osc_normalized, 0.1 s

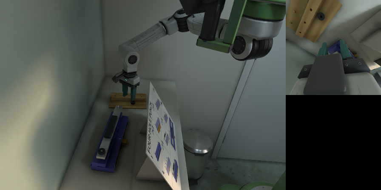R 799 70 125, 0 0 -100, -99 11 0, 42. Base. Camera 303 832 769, 39 -72 -57, -86 -51 5

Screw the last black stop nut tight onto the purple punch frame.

[0.037, -0.127, -0.053, -0.002, -0.007, 0.259, 0.10, 0.000, 0.000, 0.000]
